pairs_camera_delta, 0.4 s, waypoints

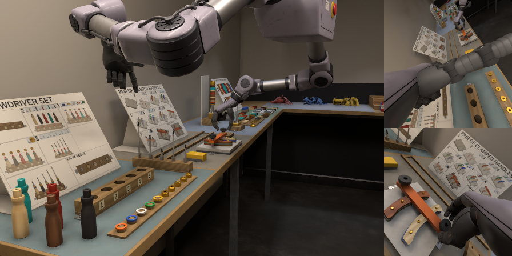R 144 -2 1526, 0 98 17, -99 -2 11, 35, tips 16 21 124, 23 71 125, 5 72 125, -11 41 63, -27 39 57. L -191 -93 942, 0 100 0, -2 0 -100, 76, tips 122 -1 32, 30 -143 97, 5 -40 64, -11 -38 59, -27 -36 55. Base. Camera 1196, 0 -98 -18

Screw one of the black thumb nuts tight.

R: position x=+0 y=-20 z=-4 rotation rx=+0.0 ry=+0.0 rz=+0.0 grip=+1 thumb thumb_x=+0 thumb_y=-1 thumb_z=+0 index index_x=+1 index_y=+0 index_z=+0 middle middle_x=+0 middle_y=+1 middle_z=+0 ring ring_x=+0 ring_y=+0 ring_z=+2 little little_x=+0 little_y=-1 little_z=+3 | L: position x=+0 y=+0 z=+0 thumb thumb_x=+0 thumb_y=+0 thumb_z=+0 index index_x=+0 index_y=+0 index_z=+0 middle middle_x=+0 middle_y=+0 middle_z=+1 ring ring_x=+0 ring_y=+1 ring_z=+0 little little_x=+0 little_y=+1 little_z=+1
